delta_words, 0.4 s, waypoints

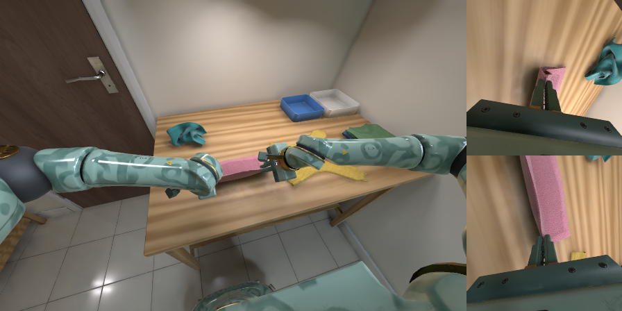R 112 452 336, -34 85 40, -22 -49 85, 4. L -93 454 288, -12 86 49, -22 -50 84, 4. Base. Head -14 49. Camera 510, 0 75 66, 100 0 0

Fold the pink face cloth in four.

R right 4 down 32 near 16 tipaway 0 close 4 L right 4 down 32 near 14 tipaway 0 close 4 B500501500 E502501
